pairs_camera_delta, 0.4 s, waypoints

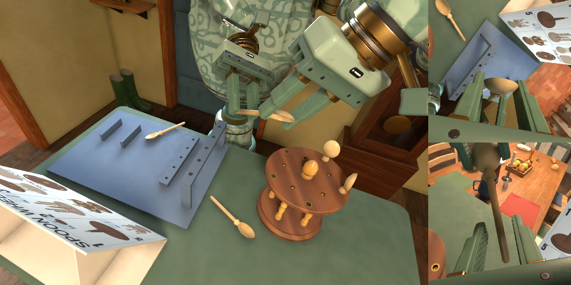R 53 -58 424, -2 92 -40, -86 -22 -47, 31. L 93 -39 340, -55 51 66, -83 -29 -47, 36. Camera 581, 6 -72 -69

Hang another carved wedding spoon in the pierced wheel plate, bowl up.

R: position x=+0 y=-7 z=+2 rotation rx=-0.2 ry=+0.0 rz=+0.0 grip=-1 | L: position x=+0 y=+0 z=+0 rotation rx=+0.0 ry=+0.0 rz=+0.1 grip=-10
